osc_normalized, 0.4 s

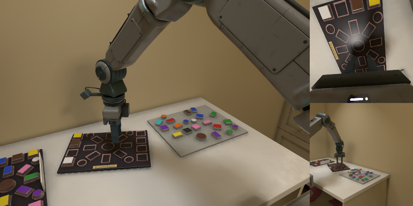R 622 164 53, -1 1 -100, 88 -48 -1, 35. Base. Camera 31 319 469, 80 -40 -45, -45 -89 -1

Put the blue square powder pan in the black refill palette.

[0.041, -0.581, 0.001, 0.002, 0.004, -0.107, 0.36, 0.000, 0.000, 0.000]
